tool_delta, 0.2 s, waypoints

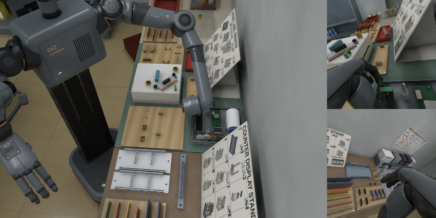R -348 649 331, 0 100 0, 65 0 -76, 96, tips 17 -13 122, 29 106 123, 6 107 125, -18 107 121. L 117 1082 875, 34 94 8, 33 -4 -94, 0, tips 17 -34 107, 25 -56 109, 6 -45 63, -14 -43 56. Base. Camera 1125, -4 77 64, 100 5 0

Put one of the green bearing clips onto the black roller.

R501500499 L500500500500499500507t500507501i501493500m500500502r500500502 B500500500
